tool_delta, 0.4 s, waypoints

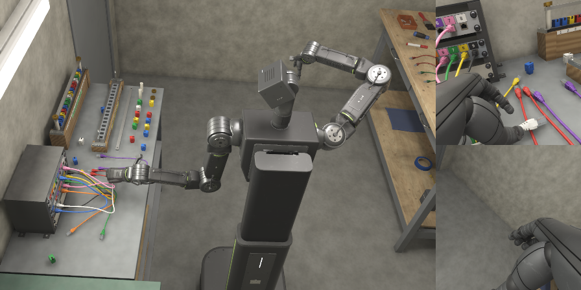R 466 1234 1715, 0 100 0, -2 0 100, 81, tips 13 -10 103, 18 89 104, 3 90 105, -11 90 102, -24 88 86. L -326 1540 1299, -21 83 52, 98 18 12, 10, tips 12 -23 104, 13 -56 105, 5 -37 63, -8 -33 56, -18 -33 50. Base. Camera 1588, 6 71 70, 100 -8 0

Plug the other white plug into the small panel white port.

R500500500500500500500 L507499541505499502501t500500500i500500500m500500500r500500500l499500499 B500500500
